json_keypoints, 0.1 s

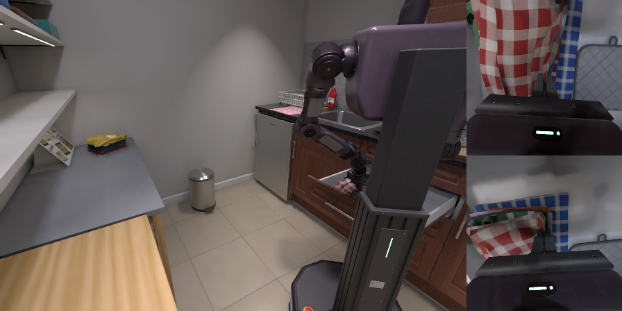R 433 -228 688, 9 -8 -99, -79 -61 -3, 3. L 357 -95 688, 21 -27 -94, -79 -61 0, 5. Base. Camera -808 401 1356, 91 16 -39, 17 -99 -2
{"right": {"points": [421.7, -219.0, 807.1, 442.1, -221.2, 688.3, 423.7, -235.3, 687.6]}, "left": {"points": [332.4, -62.4, 800.7, 347.2, -102.6, 687.9, 366.9, -87.4, 687.8]}, "base": [0.0, 0.0, 0.000]}

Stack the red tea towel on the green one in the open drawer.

{"right": {"points": [423.0, -217.4, 805.5, 442.9, -220.7, 686.5, 422.7, -236.1, 686.3]}, "left": {"points": [331.6, -61.8, 795.6, 344.1, -103.3, 683.3, 359.9, -91.1, 682.3]}, "base": [0.0, 0.3, 0.000]}
